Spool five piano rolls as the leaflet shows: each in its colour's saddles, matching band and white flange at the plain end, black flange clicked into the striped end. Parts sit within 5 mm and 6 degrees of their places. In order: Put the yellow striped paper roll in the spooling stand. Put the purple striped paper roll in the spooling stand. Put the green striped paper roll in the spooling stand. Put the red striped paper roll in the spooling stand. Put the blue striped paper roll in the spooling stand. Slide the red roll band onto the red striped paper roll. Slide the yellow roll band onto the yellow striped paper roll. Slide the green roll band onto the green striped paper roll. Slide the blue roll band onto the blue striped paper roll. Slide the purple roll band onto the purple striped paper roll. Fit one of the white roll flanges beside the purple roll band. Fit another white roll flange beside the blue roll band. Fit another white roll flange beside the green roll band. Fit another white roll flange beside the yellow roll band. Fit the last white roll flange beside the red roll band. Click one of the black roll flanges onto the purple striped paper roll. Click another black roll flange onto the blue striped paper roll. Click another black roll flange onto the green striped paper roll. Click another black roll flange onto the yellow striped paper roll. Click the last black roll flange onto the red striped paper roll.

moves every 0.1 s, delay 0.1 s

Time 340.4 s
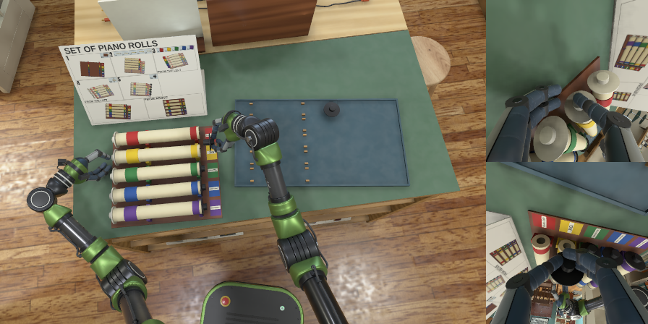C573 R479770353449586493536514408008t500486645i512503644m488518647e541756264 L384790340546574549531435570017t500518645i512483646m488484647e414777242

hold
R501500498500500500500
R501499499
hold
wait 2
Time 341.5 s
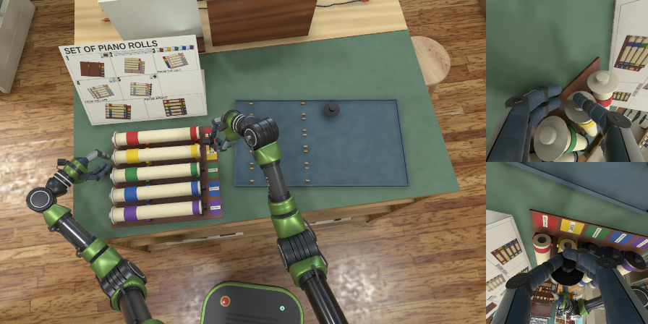C573 R479768354449586494537515408008t500486645i512503644m488518647e541755265 L382790340546574549531435570017t500518645i512483646m488484647e414776243

R500506495 L506499499501500501500
R496511495 L509499500
R496510497 L508499500
L505499499500500500500
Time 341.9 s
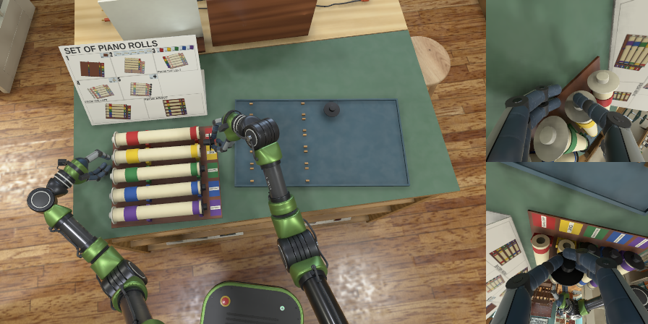C573 R479770353449586493536514408008t500486645i512503644m488518647e541755265 L384790340545574549532435569017t500518645i512483646m488484647e414777242

hold
hold
hold
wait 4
R503490502502500500500 L495499499
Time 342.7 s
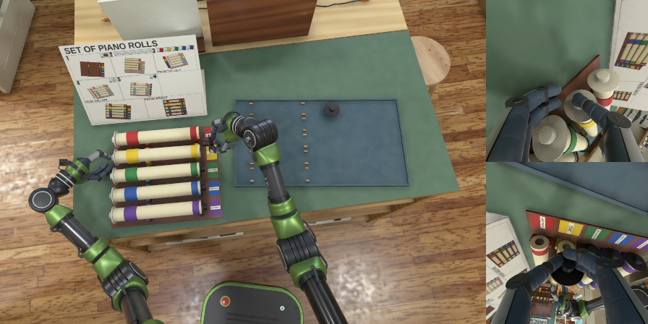C573 R478771353449586493536514408008t500486645i512503644m488518647e541756264 L384790340545574549532435569017t500518645i512483646m488484647e415777242

R506483504 L490499498
R506486501 L492498498
R504496497499500500500 L499498499
R499507494 L506499499
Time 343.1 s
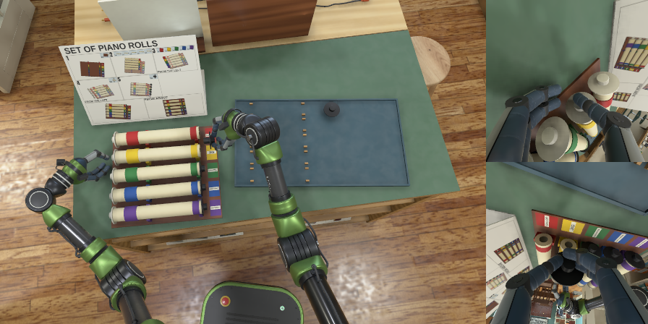C573 R479768354449586494536515408008t500486645i512503644m488518647e541755265 L382790340546574549532435569017t500518645i512483646m488484647e414776242

R496511495 L509499500
R496510497 L508499500
hold
hold
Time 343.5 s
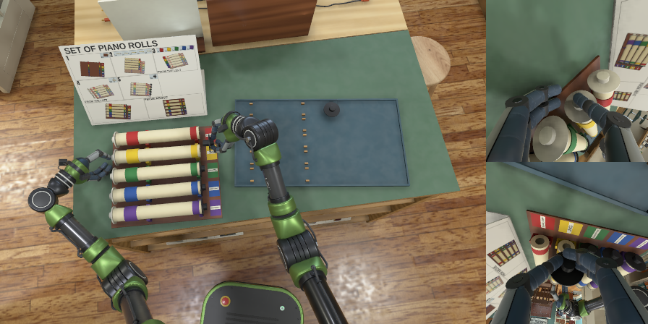C573 R478771353449586493537514408008t500486645i512503644m488518647e541756264 L384790340545574549532435569017t500518645i512483646m488484647e415777242

R500500498
hold
hold
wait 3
R504489502501500500500 L495499498
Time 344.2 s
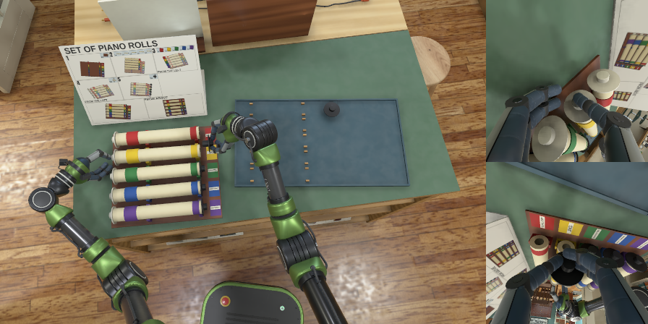C573 R478772353449586493537514408008t500486645i512503644m488518647e541756264 L384790340545574549532435569017t500518645i512483646m488484647e415777242

R506482505502499501500 L490499497
R506485502501500500500 L492498498
R504497497499500500500 L499499498
R500507495 L506499499
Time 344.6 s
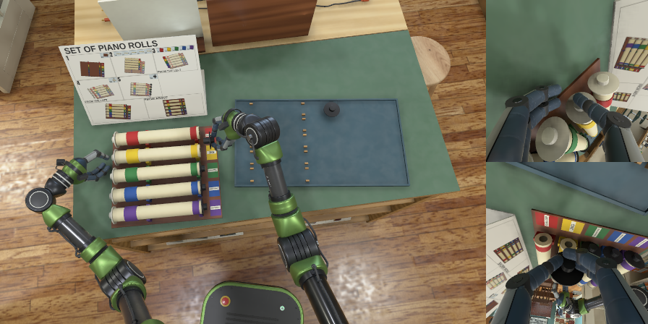C573 R479768354449586493537515408008t500486645i512503644m488518647e541755265 L382790340546574549532435569017t500518645i512483646m488484647e414776242

R497512495 L509499499
R496510497 L508499500
hold
hold
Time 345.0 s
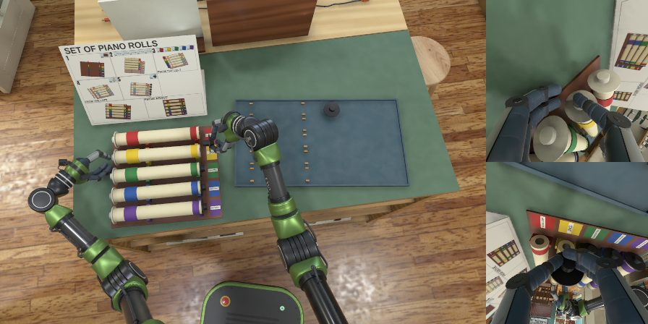C573 R478771353449586493537514408008t500486645i512503644m488518647e541756264 L384790340545574549532435569017t500518645i512483646m488484647e415777242

hold
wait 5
R504489502501500500500 L495498498
R506482504502500500500 L491498497
R506486502 L493498498
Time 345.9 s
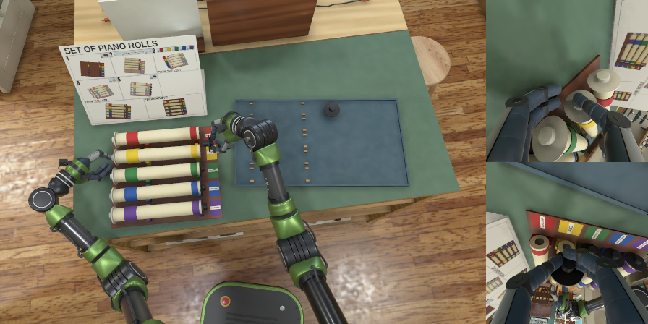C573 R478771353449586493537514408008t500486645i512503644m488518647e541756264 L384790340545574549532435569017t500518645i512483646m488484647e415777242

R504497497499500500500 L500499499
R500507495 L506499500
R497511495 L509499500
R496510496
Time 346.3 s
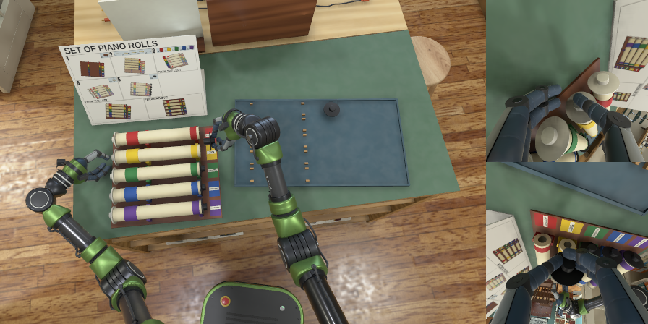C573 R479769354449586493537514408008t500486645i512503644m488518647e541755265 L383790340546574549532435569017t500518645i512483646m488484647e414776242

L505499499
hold
hold
hold
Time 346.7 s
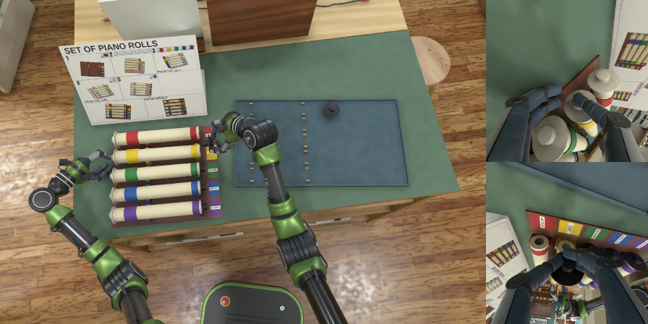C573 R478771353449586492537514408008t500486645i512503644m488518647e541756264 L384790340545574549532435569017t500518645i512483646m488484647e415777242

hold
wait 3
R504490502502500500500 L495498498
R506483505 L490498498
R506486502 L492498498
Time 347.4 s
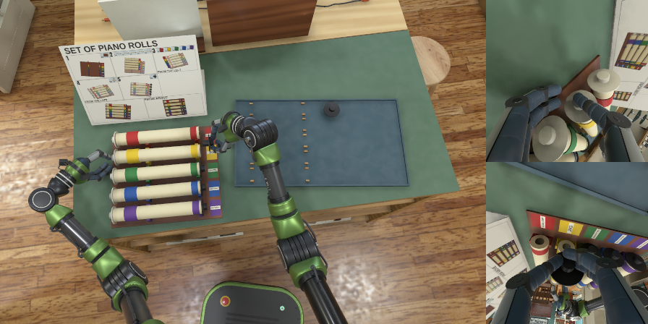C573 R478770353449586493537515408008t500486645i512503644m488518647e541756264 L384790340546574549532435569017t500518645i512483646m488484647e415777242

R504496497499500500500 L499499499
R500507495 L506499499
R497511496 L509499500
R496510497 L508499500
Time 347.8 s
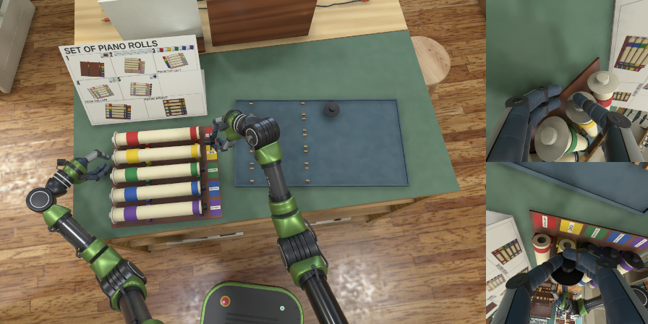C573 R479770353449586493537514408008t500486645i512503644m488518647e541755264 L383790340545574549532435569017t500518645i512483646m488484647e414777242

hold
hold
hold
hold
hold
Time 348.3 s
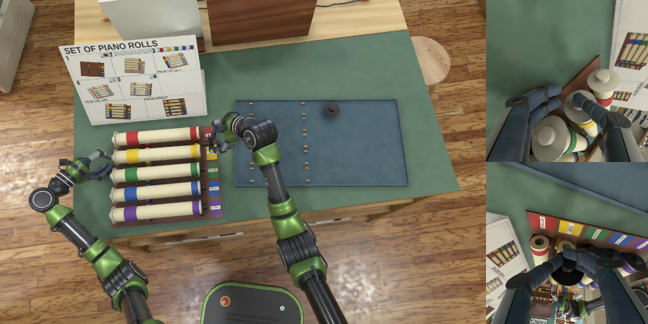C573 R478772353449586493537514408008t500486645i512503644m488518647e541756264 L384790340545574549532435569017t500518645i512483646m488484647e415777242

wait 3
R504490502501500500500 L495498498
R506482504502500500500 L490498497
R506485502 L492498498
R504496497499501500500 L499499498
R500507495 L506499499
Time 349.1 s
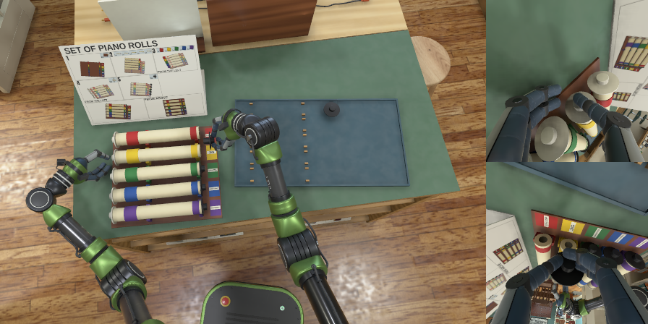C573 R479768354449586494537515408008t500486645i512503644m488518647e541755265 L382790340546574549532435569017t500518645i512483646m488484647e414776242

R497512495 L509499500
R496510496 L508499500
hold
hold
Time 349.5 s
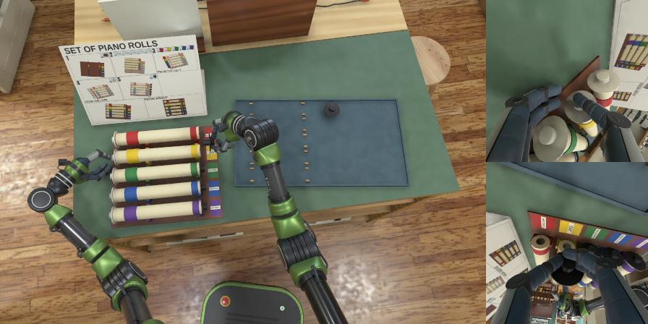C573 R479771353449586493536514408008t500486645i512503644m488518647e541756264 L384790340545574549532435569017t500518645i512483646m488484647e415777242

hold
R501499499
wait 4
R504490502502499500500 L495498498
R506483504 L490498498
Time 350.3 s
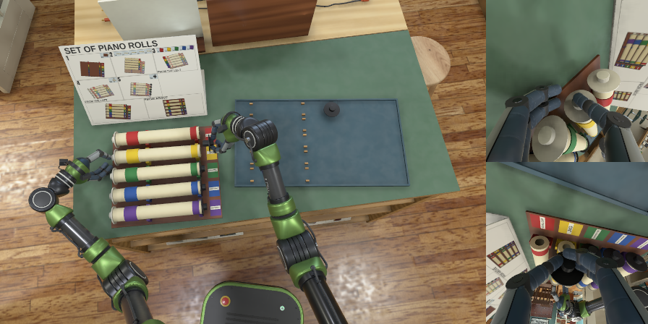C573 R478771353449586493536514408008t500486645i512503644m488518647e541756264 L384790340545574549532435569017t500518645i512483646m488484647e415777242

R506486502 L493498498
R504496497499500500500 L500499498
R500507495 L506499499
R497512495 L509499500
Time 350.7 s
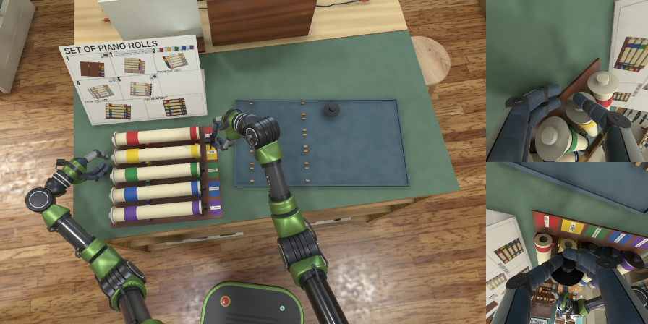C573 R479768354449586494537515408008t500486645i512503644m488518647e541755265 L382790340546574549532435569017t500518645i512483646m488484647e414776242

R496510497 L508499500
L505499499
hold
hold
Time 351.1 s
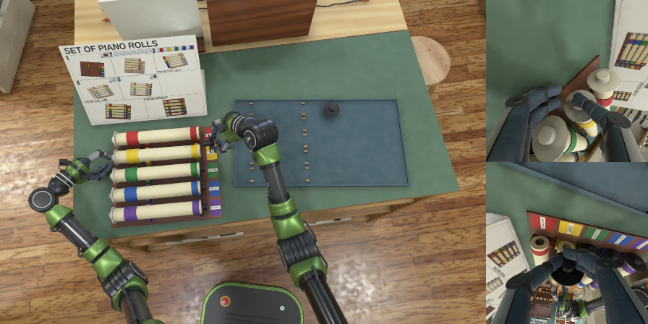C573 R478771353449586493536514408008t500486645i512503644m488518647e541756264 L384790340545574549532435569017t500518645i512483646m488484647e415777242

hold
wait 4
R503490502501500500500 L495499499
R506483504502499501500 L490499498
R506486502501500500500 L492498498
